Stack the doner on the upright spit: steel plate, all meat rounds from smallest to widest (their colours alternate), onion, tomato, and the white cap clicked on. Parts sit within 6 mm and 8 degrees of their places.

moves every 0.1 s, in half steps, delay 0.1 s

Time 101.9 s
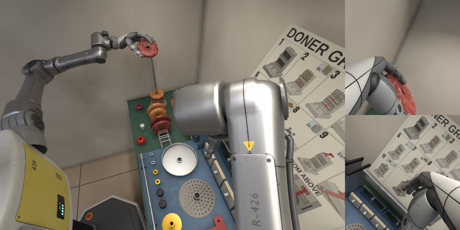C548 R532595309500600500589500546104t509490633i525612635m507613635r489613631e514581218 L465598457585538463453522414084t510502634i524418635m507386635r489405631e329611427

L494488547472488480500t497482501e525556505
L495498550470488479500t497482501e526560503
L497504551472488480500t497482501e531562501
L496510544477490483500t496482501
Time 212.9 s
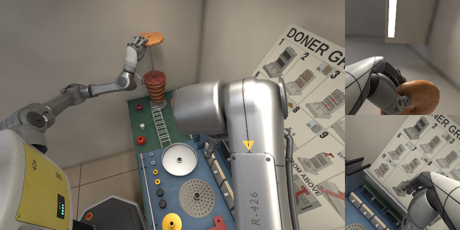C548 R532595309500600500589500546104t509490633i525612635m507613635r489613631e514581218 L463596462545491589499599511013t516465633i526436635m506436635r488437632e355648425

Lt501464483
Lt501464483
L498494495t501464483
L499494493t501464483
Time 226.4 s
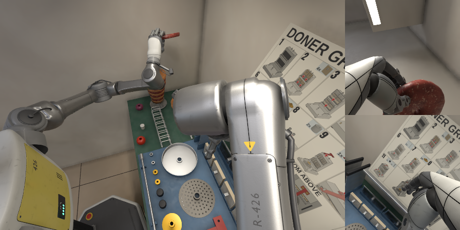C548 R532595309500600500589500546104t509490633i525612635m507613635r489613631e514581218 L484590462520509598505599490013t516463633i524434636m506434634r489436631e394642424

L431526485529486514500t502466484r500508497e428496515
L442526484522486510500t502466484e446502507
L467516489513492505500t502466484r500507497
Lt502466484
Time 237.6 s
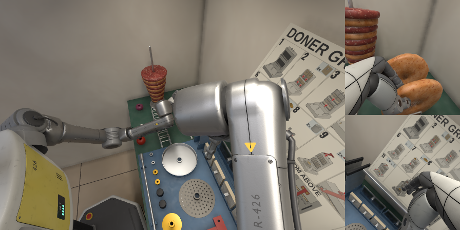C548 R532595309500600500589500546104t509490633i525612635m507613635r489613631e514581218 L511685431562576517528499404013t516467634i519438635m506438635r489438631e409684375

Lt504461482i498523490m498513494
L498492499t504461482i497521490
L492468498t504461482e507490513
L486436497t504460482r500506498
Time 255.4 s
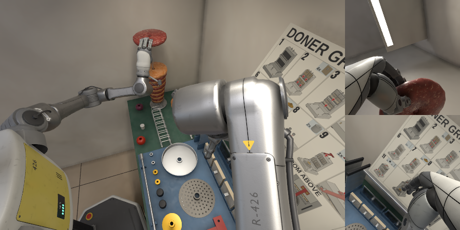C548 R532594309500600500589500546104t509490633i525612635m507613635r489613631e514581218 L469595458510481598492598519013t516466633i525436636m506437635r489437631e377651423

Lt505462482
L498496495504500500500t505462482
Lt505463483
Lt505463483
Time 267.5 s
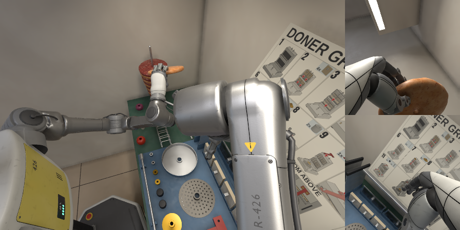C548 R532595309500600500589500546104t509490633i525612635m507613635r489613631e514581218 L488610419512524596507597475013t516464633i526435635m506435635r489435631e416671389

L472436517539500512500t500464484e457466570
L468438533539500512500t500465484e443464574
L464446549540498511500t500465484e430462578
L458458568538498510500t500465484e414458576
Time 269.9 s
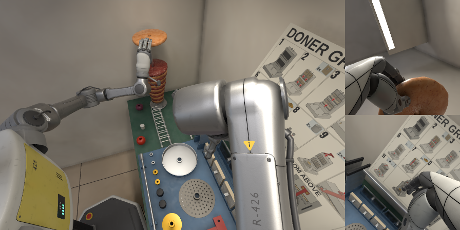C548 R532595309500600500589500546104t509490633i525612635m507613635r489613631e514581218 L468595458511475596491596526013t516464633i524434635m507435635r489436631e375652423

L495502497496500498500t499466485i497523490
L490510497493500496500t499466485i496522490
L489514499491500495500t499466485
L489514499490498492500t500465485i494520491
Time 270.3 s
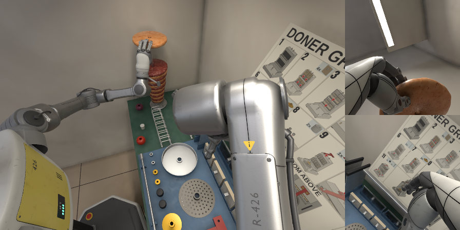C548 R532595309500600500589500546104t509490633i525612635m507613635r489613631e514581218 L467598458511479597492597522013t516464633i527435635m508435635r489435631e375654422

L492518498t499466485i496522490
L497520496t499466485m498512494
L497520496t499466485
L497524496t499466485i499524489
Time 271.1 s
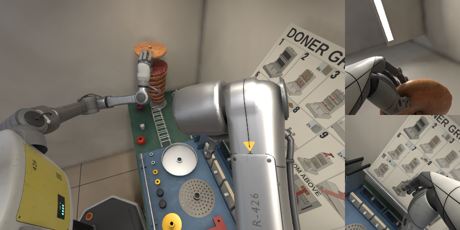C548 R532595309500600500589500546104t509490633i525612635m507613635r489613631e514581218 L466613458509483598495598517013t516466634i530438634m506436635r489435631e374661418

L498554499t500463484e500518488
L499544497500500500500t499472490i496515494m500508496r500506498e501514489
L499520497t499491498i501507498m500503499r500501499
Lt500501500i502502500m501500500r500498500
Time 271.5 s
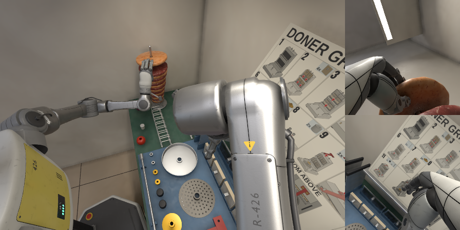C548 R532595309500600500589500546104t509490633i525612635m507613635r489613631e514581218 L466625458510484598495599516014t516465633i525434635m505436635r489436631e373664415

L497492494t500502500i502502499m500500499
L497494494t500501500i501501499m500500499r500499500
L497496496t500499499i501500499m500499499r500499500
L497496496t500499499i501497500m500497500r500497500
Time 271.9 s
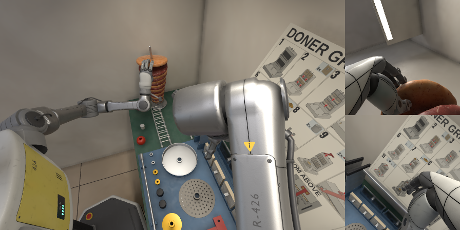C548 R532595309500600500589500546104t509490633i525612635m507613635r489613631e514581218 L466625457510484598495598517020t515471634i527435635m505435635r489434631e372665415

Lt500502499i500492500m500492500r500492500
Lt500501500i499493501m500493501
Li498495501m501495501
L498498495i498498500
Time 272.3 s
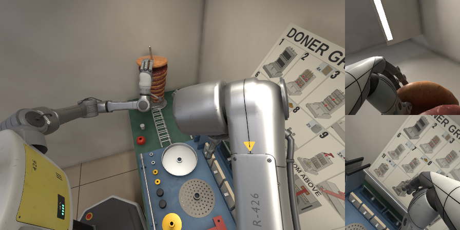C548 R532595309500600500589500546104t509490633i525612635m507613635r489613631e514581218 L466624457509484598495598517033t514476634i527427635m506428635r489427631e372665415

L498502483t501496500m501499500
L496508470t501494500i499500500
L494510460t501492499
L495508456t501492499
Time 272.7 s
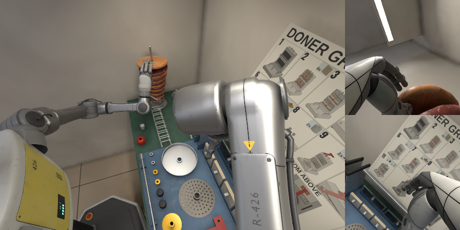C548 R532595309500600500589500546104t509490633i525612635m507613635r489613631e514581218 L466626453510484598495598517035t514478635i525426635m507426635r489426631e372666414

L494504449t501492499
L490506440498500499500t501495499i500498500m500498500r500498500
L476524448487502495500t500503500i500494500m500494500r500494500
L462546465477504492500t498511500i500491500m500491500r500491500
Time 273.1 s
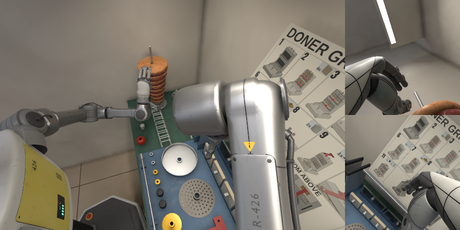C548 R532594309500600500589500546104t509490633i525612635m507613635r489613631e514581218 L464629442510486598495599515029t515471634i525426636m507425635r489425631e372670410

L453560486471504491500t498514500i500489500m500489500r500489500e467534468
L451564502466504491500t498514500i500489500m500489500r500489500e462530470
L452562512465504490500t498513500i500489500m500489500r500489500e462528470
L452560517465502490500t498512500i500489500m500489500r500489500e460526469
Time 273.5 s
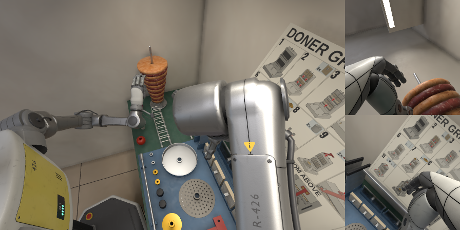C548 R532595309500600500589500546104t509490633i525612635m507613635r489613631e514581218 L454643440513508599502600492057t513486634i525413636m507412636r489412631e364678404

L453558522465502490500i500491500m500492500r500492500e459520471
L454556525465504490500m500495500e459516475
L455556528465504490500e457512479
L456552530465502490500e459508479
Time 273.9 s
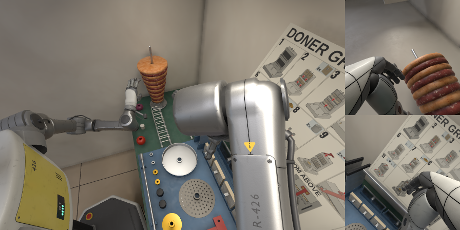C548 R532595309500600500589500546104t509490633i525612635m507613635r489613631e514581218 L445657445518533593509593465077t511496634i525402636m507403636r489403631e354682398

L457550533465502490500e458504481
L456550535465504490500e456502485
L457548536465504490500e457498487
L460546535465504490500e462496490
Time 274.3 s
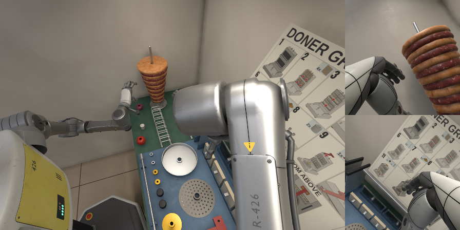C548 R532595309500600500589500546104t509490633i525612635m507613635r489613631e514581219 L436670453524555580514579441077t511496634i525402636m507402636r489402631e343683394

L464542533465504490500e466494491
L467542530465504490500e470494492
L472540526466504491500e475492495
L473540524466504491500e476492498
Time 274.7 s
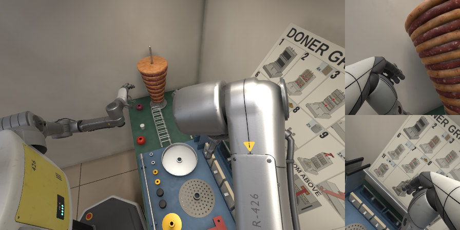C548 R532595309500600500589500546104t509490633i525612635m507613635r489613631e514581219 L429681459531573561517559421077t511496634i525402636m507402636r489402631e334682392

L477536521465504490500e481492501
L479536518465504490500e485490503
L483534514466502491500e488490505
L486534513466502491500e489488508
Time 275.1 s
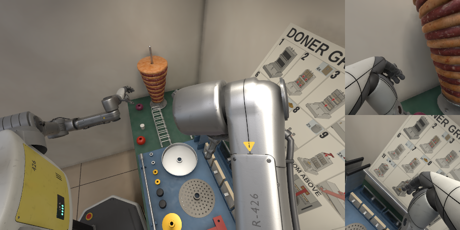C548 R532594309500600500589500546104t509490633i525612635m507613635r489613631e514581219 L424690463539583539518535408077t511496634i525402636m507402636r489402631e329680391

L490532510465504490500
L492530507465504490500
L494524503471504491500
L497516501478504495500
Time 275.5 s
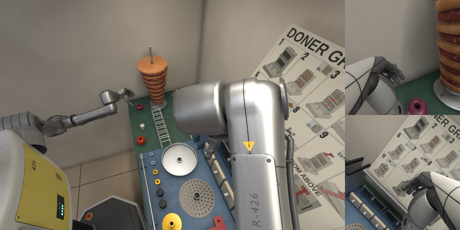C548 R532595309500600500589500546104t509490633i525612635m507613635r489613631e514581219 L423698465547587515517508402077t511496634i525402636m507402636r489402631e326677393

L498508499488502498500
hold
hold
hold
hold
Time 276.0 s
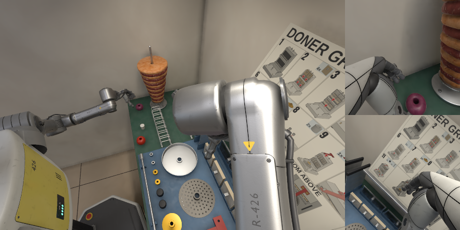C548 R532595309500600500589500546104t509490633i525612635m507613635r489613631e514581219 L423700464548587508516500401077t511496634i525402636m507402636r489402631e326676394

hold
L500498500
hold
L500498500
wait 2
L516520500
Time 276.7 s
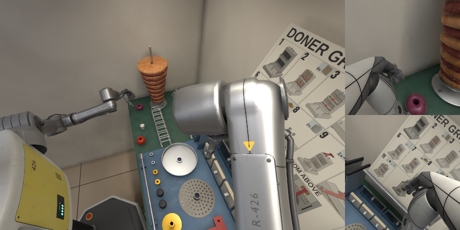C548 R532595309500600500589500546104t509490633i525612635m507613635r489613631e514581219 L423700465548587508516500401077t511496634i525402636m507402636r489402631e326676394

L531544501
L534554501e536524493
L527552501e530520491
L513546501e520518488
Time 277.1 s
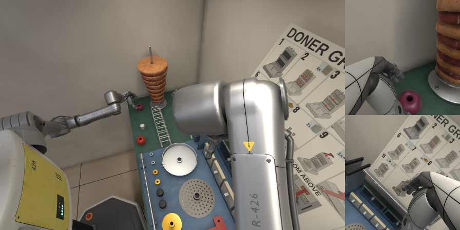C548 R532595309500600500589500546104t509490633i525612635m507613635r489613631e514581219 L428708465548587507516500401077t511496634i525402636m507402636r489402631e331680393

L504538497501500498500e511514488
L499520497
hold
hold
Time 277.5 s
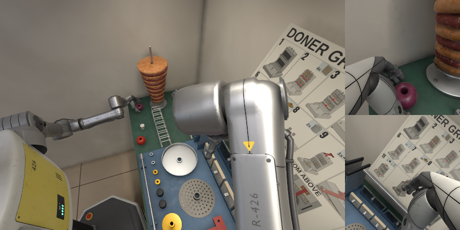C548 R532594309500600500589500546104t509490633i525612635m507613635r489613631e514581219 L430716466549587508516500401077t511496634i525402636m507402636r489402631e334682390

Lt500498500m500502500r499502500
Lt501494500i500504500m500505500r499505500
Lt501491500i500507500m500508500r499509500
Lt502489500i500510500m500510500r500511500
Lt502489500i500511500m500511500r500512500
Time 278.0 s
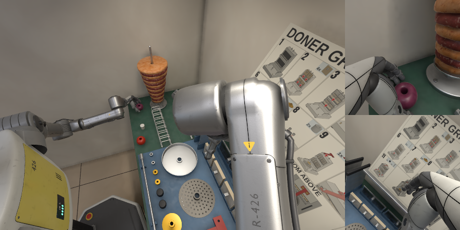C548 R532595309500600500589500546104t509490633i525612635m507613635r489613631e514581219 L430716466549587508516500401069t512491634i525406636m507407636r489405631e334682390

Lt502489500i500511500m500512500r500512500
Lt501495501i500511500m500508500r500512500
Lt499500500i499501499m500501499r500504500
Lt500494499i499502499m500501498r499499500
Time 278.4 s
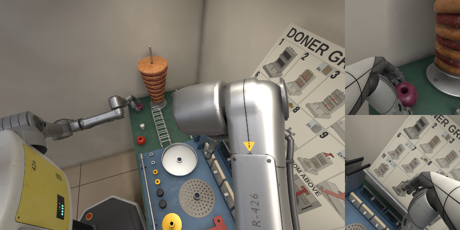C548 R532595309500600500589500546104t509490633i525612635m507613635r489613631e514581219 L430716466549587508516500401052t513485634i526416636m507416636r489419631e334682390

Lt501489498r500498500
Lt501490499
Lt501491499i500505500m500504500r500502500
Lt500492500
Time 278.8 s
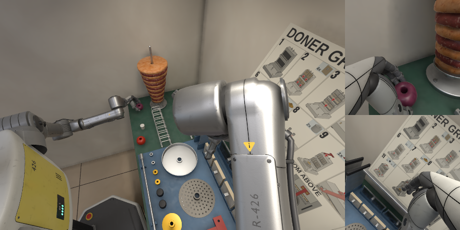C548 R532595309500600500589500546104t509490633i525612635m507613635r489613631e514581219 L430716465549587508516500401052t513483634i525415635m507414635r489421631e334682390

Lt500492500
Lt500492499
L499494497
L499470497
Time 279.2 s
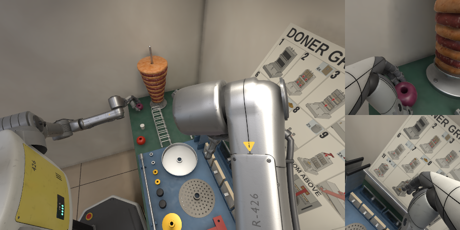C548 R532595309500600500589500546104t509490633i525612635m507613635r489613631e514581219 L430716466549587508516500401052t513484634i525416636m507415636r489422631e334682390

L498440499
L500414496e496474532
L500398491500502500500e495466538
L501394487500504500500e497466539
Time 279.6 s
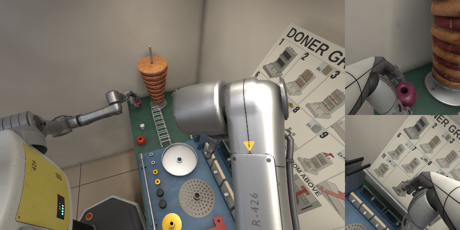C548 R532595309500600500589500546104t509490633i525612635m507613635r489613631e514581219 L430703465549587508516500401052t513484634i525416636m507415636r489423631e333679394

L500392484500504500500e499464538
L501394482500504500500e503462540
L502392483500506500500
L502392483500506500500
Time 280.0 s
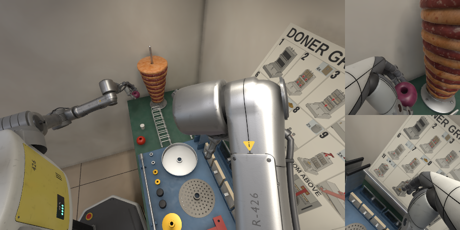C548 R532595309500600500589500546104t509490633i525612635m507613635r489613631e514581219 L431680462549587507513500401052t513484634i525416636m507415636r489423631e332672402

L504392484500506500500
L508394486499506502500e523452549
L509392489499506502500e527446551
L510392490500506500500e530444549
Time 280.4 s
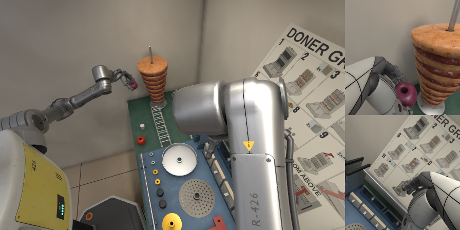C548 R532595309500600500589500546104t509490633i525612635m507613635r489613631e514581219 L432658459549587504509500400052t513484634i525416636m507415636r489423631e335663411

L514394492500508500500
L516394495500508500500e536434547
L520394497500508500500e519410549
L525396500500508500500e505384549
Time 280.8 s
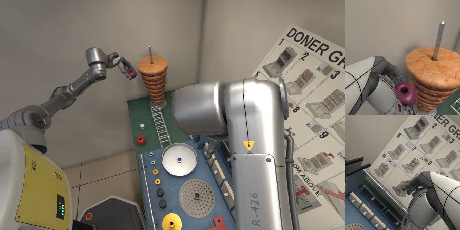C548 R532595309500600500589500546104t509490633i525612635m507613635r489613631e514581219 L436635458549587502503500400052t513484634i525416636m507415636r489423631e342650421

L529398505500510500500e507386541
L536400513501510498500e530406533
L542404519501510498500
L552414526501508498500
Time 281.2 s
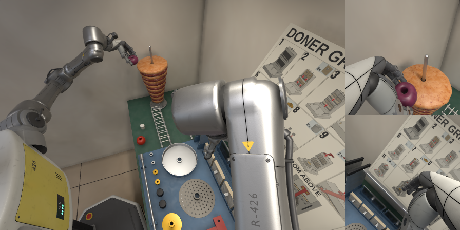C548 R532594309500600500589500546104t509490633i525612635m507613635r489613631e514581219 L443614460549587498496500400052t513484634i525416636m507415636r489423631e345627430

L560422536501508498500
L568436547501506498500
L569452552501504498500
L562472548
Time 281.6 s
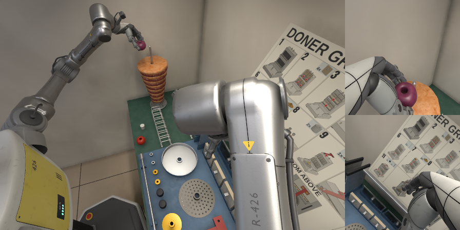C548 R532595309500600500589500546104t509490633i525612635m507613635r489613631e514581219 L456599469548587495491499400052t513484634i525416636m507415636r489423631e359613434

L551486540
L530496521
hold
hold
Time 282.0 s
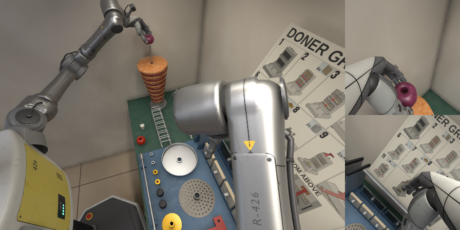C548 R532595309500600500589500546104t509490633i525612635m507613635r489613631e514581219 L465596476549587495491499400052t513484634i525416636m507415636r489423631e371610435

L499498497
L501500498501502498500
L500504496
L498512495
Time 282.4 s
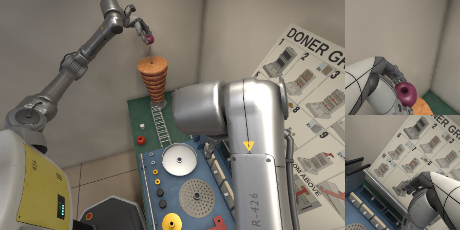C548 R532594309500600500589500546104t509490633i525612635m507613635r489613631e514581218 L465596476549587495490500401052t513484634i525416636m507415636r489423631e371610435

L497518496
L497524496
L499530497
L499534497
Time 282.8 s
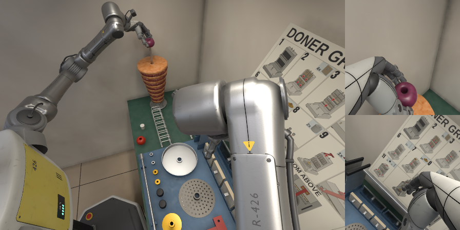C548 R532594309500600500589500546104t509490633i525612635m507613635r489613631e514581218 L465601476550587495490500401052t513484634i525416636m507415636r489423631e369613434

L497552496
L497570496
L499580497
L499578497
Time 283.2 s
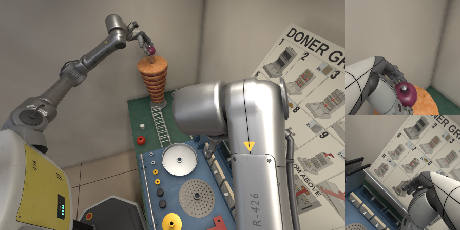C548 R532594309500600500589500546104t509490633i525612635m507613635r489613631e514581218 L465615476550587495490500401052t513484634i525416636m507415636r489423631e366620434

L499564497
L500546496t501493499i499503499m500503499r500499500e489522494
L497522496t500498500i500501500m500501500r500499500
L497504496t500501500i500499500m500499500
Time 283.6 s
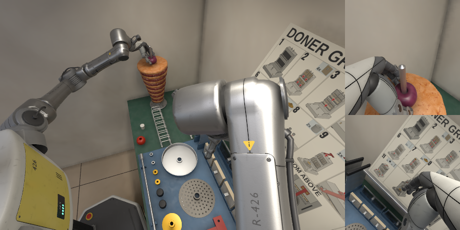C548 R532594309500600500589500546104t509490633i525612635m507613635r489613631e514581218 L465628476550587495490500401052t513484634i525416635m507415635r489422631e362628432

hold
Lt500501500i500499500m500499500r500499500
Lt500501500i500499500m500499500r500498500
Lt500503500i500497500m500497500r500496500
Lt499506500i500493500m500494500r500489501
Lt499508500i500491500m500491500r499482501
